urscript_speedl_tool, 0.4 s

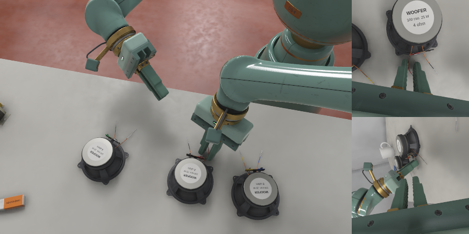R -46 536 358, 58 41 -70, -33 91 26, 11. L 54 614 252, -24 93 -27, -77 -1 64, 12. Camera 631, -2 87 49, 100 3 0

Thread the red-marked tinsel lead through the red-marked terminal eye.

speedl(in_tool([0.000, 0.000, 0.000, 0.00, 0.00, 0.00]), a=5) # right
rq_move(229) # right
speedl(in_tool([-0.003, 0.001, -0.004, 0.08, -0.13, -0.23]), a=5) # left
rq_move(217) # left
